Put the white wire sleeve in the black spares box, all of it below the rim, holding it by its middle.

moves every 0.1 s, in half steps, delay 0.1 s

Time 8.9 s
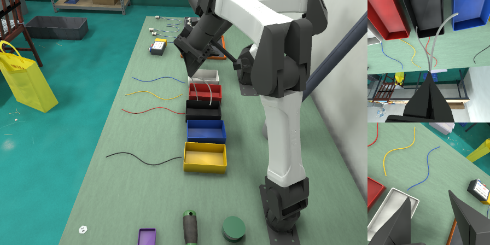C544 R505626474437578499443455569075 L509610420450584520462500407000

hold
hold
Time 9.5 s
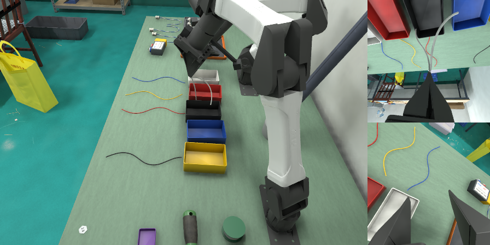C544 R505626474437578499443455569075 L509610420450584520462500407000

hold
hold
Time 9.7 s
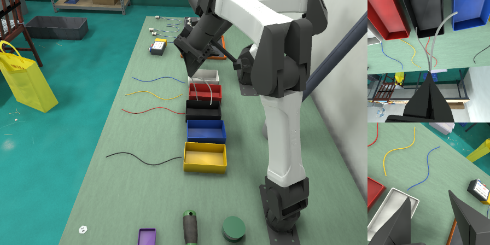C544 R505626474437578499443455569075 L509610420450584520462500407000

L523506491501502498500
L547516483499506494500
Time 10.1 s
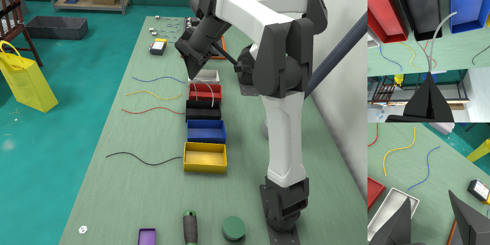C544 R505626474437578499443455569075 L511613418452586518461498408000

L583526494505512489500
L554534508508500491500
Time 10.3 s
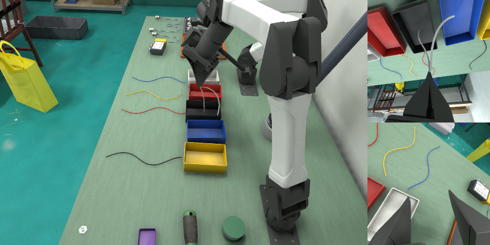C544 R505626474437578499443455569075 L518616416455588517457496410000

L507540530512484493500
L470546550515472495500
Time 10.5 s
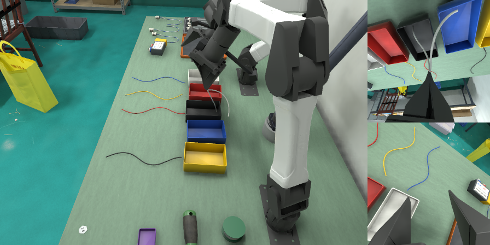C544 R505626474437578499443455569075 L522619415458589518456497410000

L448540562517460496500
L435538568518452497500
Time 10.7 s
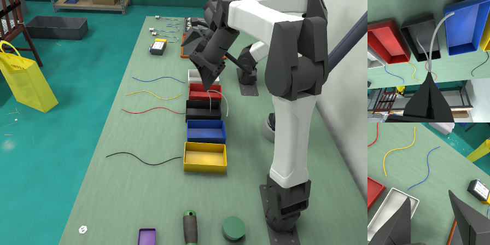C544 R505626474437578499443455569075 L521621417457589518460499408000

L425524568524444499500
L428510561526444500500
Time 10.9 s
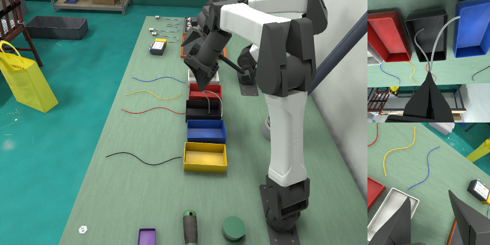C544 R505626474437578499443455569075 L517625422457589516470502405000

L445504545521454501500
hold
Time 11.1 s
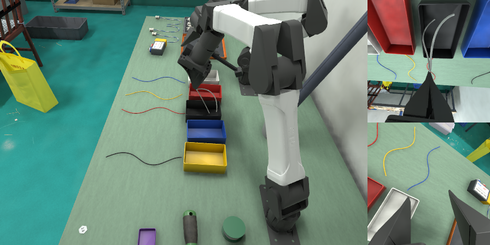C544 R505626474437578499443455569075 L512625426455588516482508402000

L480506513
hold
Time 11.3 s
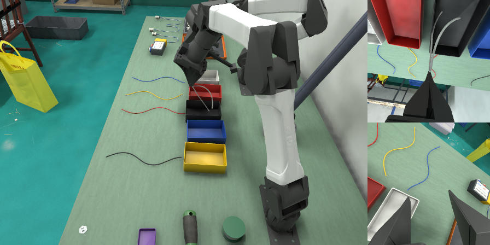C544 R505626474437578499443455569075 L510624428454587516488512401000

hold
hold
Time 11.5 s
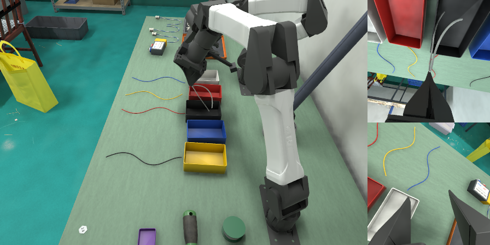C544 R505626474437578499443455569075 L510624429454587516490513401000

hold
hold
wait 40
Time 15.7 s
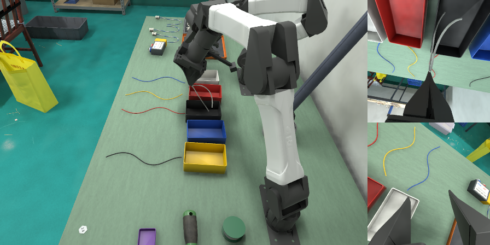C544 R505626474437578499443455569075 L510624429454587516491514401000

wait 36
L496530481502492504500
L497550465507490507500
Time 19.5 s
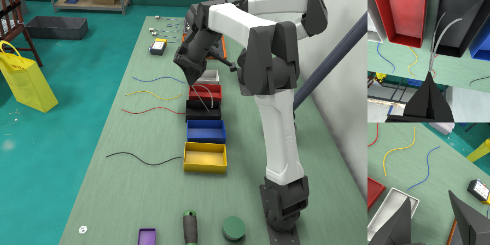C544 R505626474437578499443455569075 L510624429454587516491514401000

L501570453514488511500
L502560463521488516500
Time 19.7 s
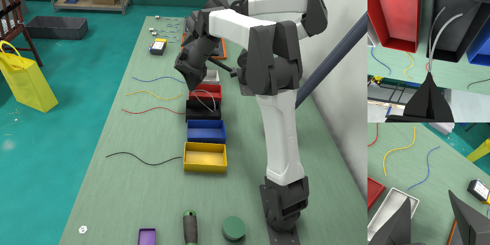C544 R505626474437578499443455569075 L511631425454588513492511401000

L496536495529490521500
L493520522533492523500
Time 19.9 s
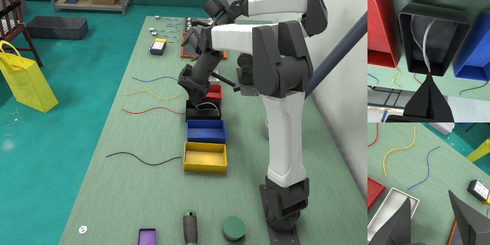C544 R505626474437578499443455569075 L514639418453588511494509401000

L492516531530496524500
L495518530522498521500
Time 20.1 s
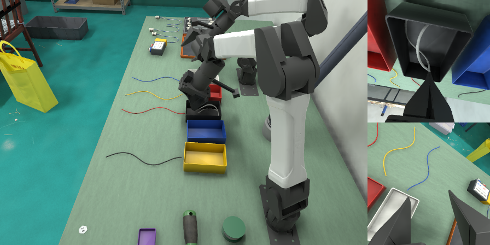C544 R505626474437578499443455569075 L513642418450585514495513401000

L497518527514502516500
L493514522507504514500
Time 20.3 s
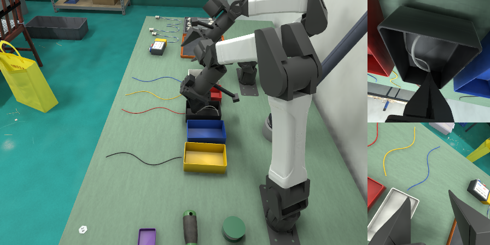C544 R505626474437578499443455569075 L514645419447583516494515401000

L491512518502506511500
L492520509496508509500
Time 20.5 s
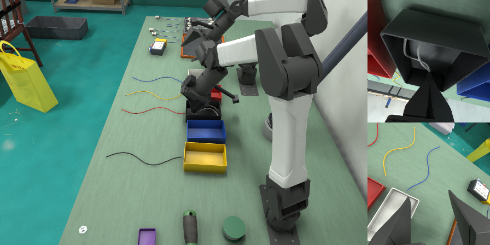C544 R505626474437578499443455569075 L514645420445581519493518402000

hold
hold
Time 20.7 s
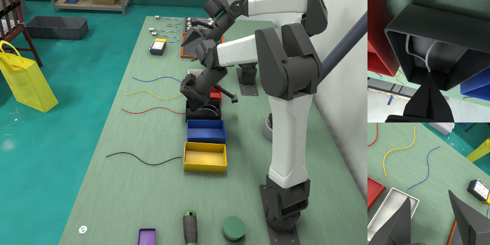C544 R505626474437578499443455569075 L513645421444580520492519402000

hold
hold
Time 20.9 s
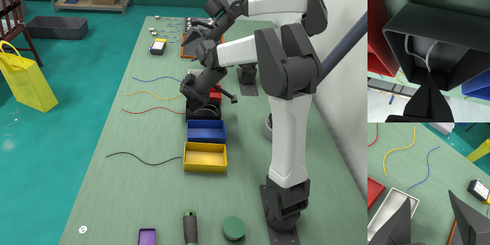C544 R505626474437578499443455569075 L512646422443580520491518402000

hold
L503522495494502501515
hold
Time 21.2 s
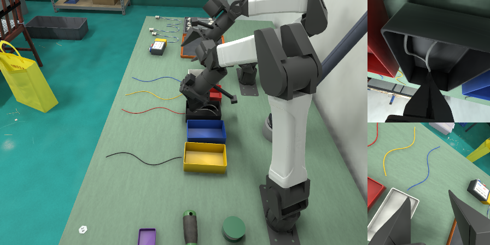C544 R505626474437578499443455569075 L512646422443580520490518402000

hold
hold
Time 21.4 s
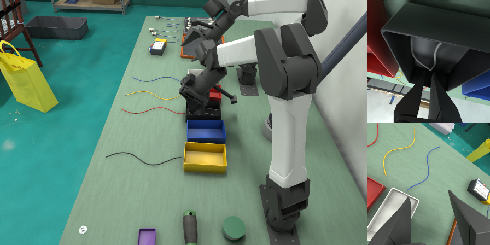C544 R505626474437578499443455569075 L512646422443580520490518402015

L505518496
L510506495
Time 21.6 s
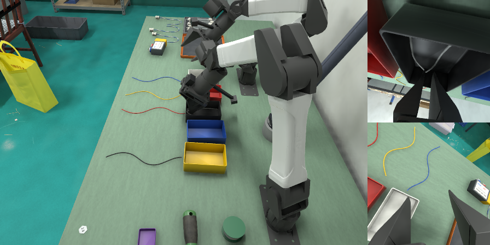C544 R505626474437578499443455569075 L512646422443580520490518402015

L516488494
L524466489
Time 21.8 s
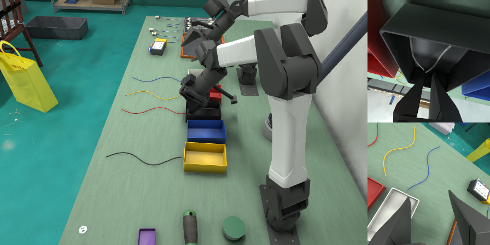C544 R505626474437578499443455569075 L513646422443580520490518402015

L534440484494502501517
L546410484493508503500
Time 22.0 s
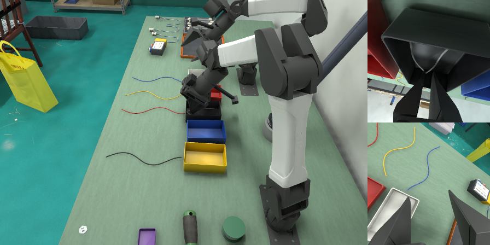C544 R505626474437578499443455569075 L514646421444580520489516402015

L554378490493516503530
L568360491489526502500
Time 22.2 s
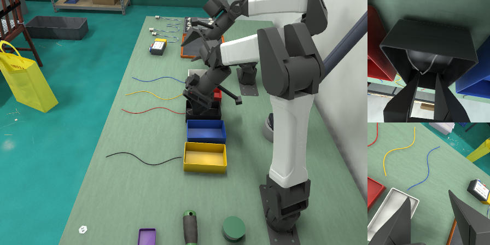C544 R505626474437578499443455569075 L517644420445582517488513402032

L577360483482534503520
L578380471473538502500
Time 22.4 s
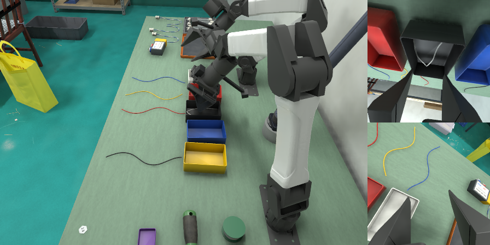C544 R505626474437578499443455569075 L521635421445581521483514402059

L569404459469536499500
L547438456471526501500
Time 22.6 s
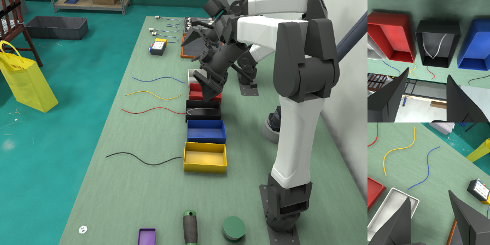C544 R505626474437578499443455569075 L527625423447581524475512404075

L527462458
hold
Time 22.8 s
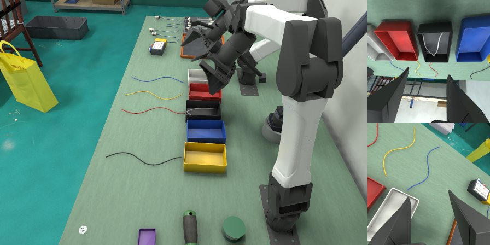C544 R505626474437578499443455569075 L531619421448582523468506406075

L508488477
hold
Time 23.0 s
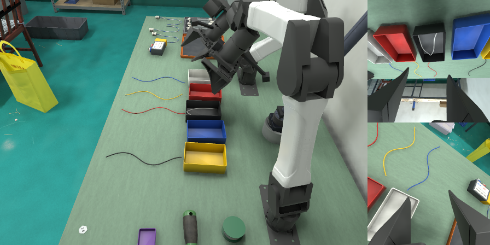C544 R505626474437578499443455569075 L532619419449584520466502406075

hold
L504484498502504501500
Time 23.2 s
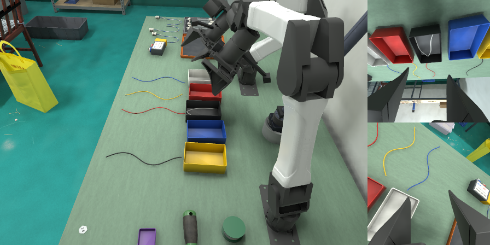C544 R505626474437578499443455569075 L532619417449584518466500406075

L503484499
hold
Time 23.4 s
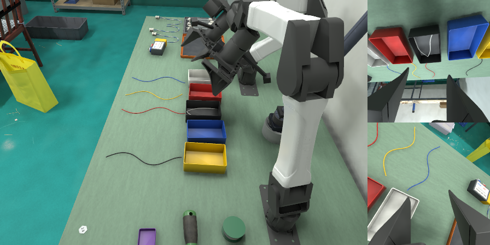C544 R505626474437578499443455569075 L532619417449584518465499406075

hold
hold
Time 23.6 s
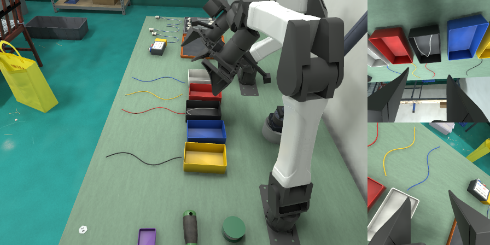C544 R505626474437578499443455569075 L532619417449584518465499406075

hold
hold
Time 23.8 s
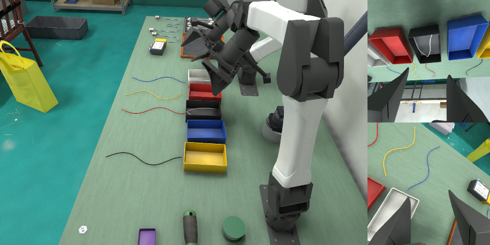C544 R505626474437578499443455569075 L532619417449584518465499406075

hold
hold
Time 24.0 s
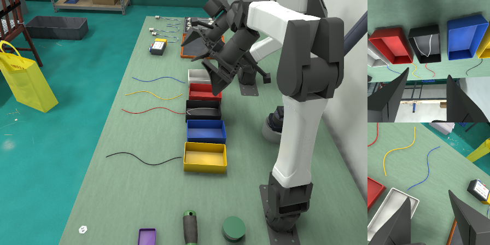C544 R505626474437578499443455569075 L532619417449584518465499406075

done
